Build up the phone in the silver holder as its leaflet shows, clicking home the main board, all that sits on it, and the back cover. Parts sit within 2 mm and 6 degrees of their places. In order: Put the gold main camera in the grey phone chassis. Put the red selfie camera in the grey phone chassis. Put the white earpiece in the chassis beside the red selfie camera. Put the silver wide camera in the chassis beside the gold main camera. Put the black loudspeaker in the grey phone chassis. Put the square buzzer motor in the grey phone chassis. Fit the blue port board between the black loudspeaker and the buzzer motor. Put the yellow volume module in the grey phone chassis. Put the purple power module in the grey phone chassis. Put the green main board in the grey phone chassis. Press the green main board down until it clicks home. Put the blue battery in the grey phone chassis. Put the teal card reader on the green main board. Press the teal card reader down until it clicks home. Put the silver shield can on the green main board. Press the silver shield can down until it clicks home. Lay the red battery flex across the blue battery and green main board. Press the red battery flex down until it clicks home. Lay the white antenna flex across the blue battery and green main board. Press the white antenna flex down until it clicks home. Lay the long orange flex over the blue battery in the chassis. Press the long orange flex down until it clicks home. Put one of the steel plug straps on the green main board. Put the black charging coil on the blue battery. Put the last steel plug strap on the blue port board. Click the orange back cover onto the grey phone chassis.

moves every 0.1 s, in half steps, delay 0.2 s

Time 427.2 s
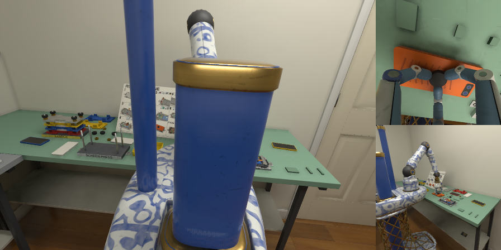C524 R522625458500600501593500464028t500478632i519510632m481510632e509486431

R500480500498494502500
R502458500498484502500
R516446495500460500500
R531444491500434500500
R543458488498420500500
R551474485498418500500
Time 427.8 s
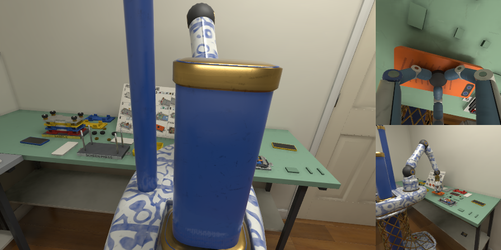C524 R524618457499600500598501478028t500478632i519510632m481510632e510481426

R551486485500418500500
R551490485500418500500
R549492488498418500500
R547494488498418500500
R545494488498418500500
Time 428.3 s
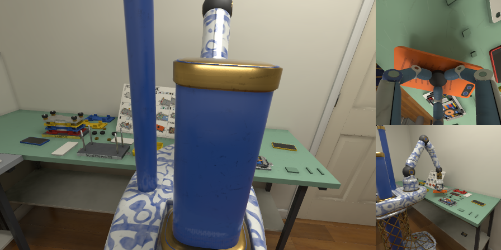C524 R536610454499600500586500551028t500478632i519510632m481510632e523475418

R545494488500418500500
R545494488500418500500
R545494488500418500500
R545494488500418500500
R545494488500418500500
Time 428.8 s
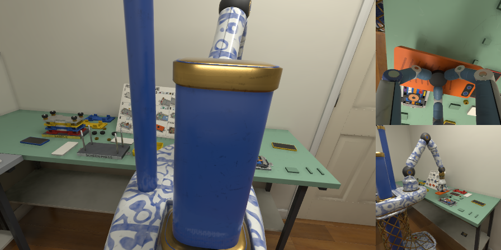C524 R549609450500600500527500596028t500478632i519510632m481510632e535475414

R547492488498418500500
R551492485498418500500
R553494485500418500500
R555494485500418502500
R561498483500420502500
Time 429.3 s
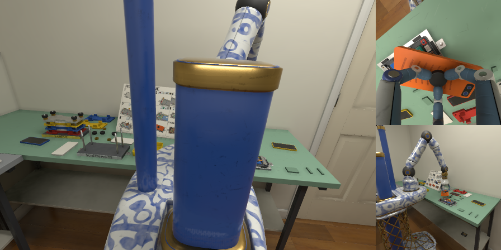C524 R562607447500600499454501589028t500478632i519510632m481510632e547475408

R561506483500426500500
R543520488500446500500
R522530494500468500500
R508522497
hold
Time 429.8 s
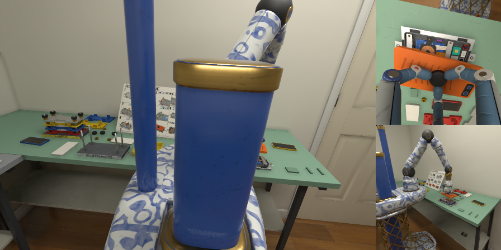C524 R576608443499600499408499540028t500478632i519510632m481510632e559478401

R500500500500500498500
R500500500
hold
R500502496
R498510478502498500500
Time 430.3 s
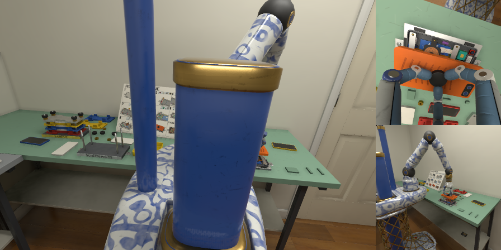C524 R578611443500600499406500535028t500478632i519510632m481510632e561480402

R499522462
R499528464
R500530478
R499518492
hold
